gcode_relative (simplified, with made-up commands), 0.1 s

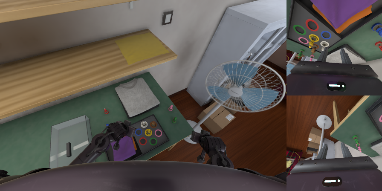R 323 -320 137, 44 -16 -88, 34 94 0, 44. L 380 81 124, 42 -20 -88, 42 91 -1, 42. Base. Head 0 54. Camera 124 1 822, 58 0 -81, 0 -100 0

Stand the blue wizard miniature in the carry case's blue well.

T2 G91 G1 X1.0 Y24.5 Z-0.2 A0.2 B0.0 C4.0 S44.8
